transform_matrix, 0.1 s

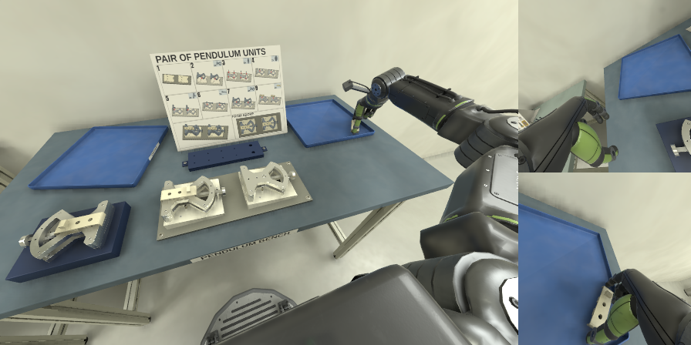R 559 -603 20, 0 0 -100, 77 -64 0, 61, tips 15 -5 125, 15 98 125, 7 44 74, -10 40 66, -21 39 59. L 421 479 180, 0 0 -100, -96 -26 0, 49, tips 15 -14 124, 24 -79 126, 6 -79 125, -10 -40 66, -22 -39 59. Base. Camera 96 -26 406, 64 -22 -74, -33 -94 0
right matrix: 0.643 0.766 0.001 0.559 0.766 -0.643 0.002 -0.603 0.002 -0.001 -1.000 0.020; gripper: 0.061; thumb: 0.015 -0.005 0.125; index: 0.015 0.098 0.125; middle: 0.007 0.044 0.074; ring: -0.010 0.040 0.066; little: -0.021 0.039 0.059
left matrix: 0.263 -0.965 0.005 0.421 -0.965 -0.263 0.000 0.479 0.002 -0.004 -1.000 0.180; gripper: 0.049; thumb: 0.015 -0.014 0.124; index: 0.024 -0.079 0.126; middle: 0.006 -0.079 0.125; ring: -0.010 -0.040 0.066; little: -0.022 -0.039 0.059
base: 0.000 0.000 0.000

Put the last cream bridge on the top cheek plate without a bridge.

right matrix: 0.642 0.766 0.002 0.559 0.766 -0.642 0.003 -0.603 0.003 -0.001 -1.000 0.020; gripper: 0.055; thumb: 0.015 -0.001 0.125; index: 0.015 0.093 0.125; middle: 0.007 0.044 0.073; little: -0.021 0.038 0.059
left matrix: 0.263 -0.965 0.005 0.421 -0.965 -0.263 -0.001 0.479 0.002 -0.004 -1.000 0.180; index: 0.024 -0.078 0.126; little: -0.021 -0.039 0.059
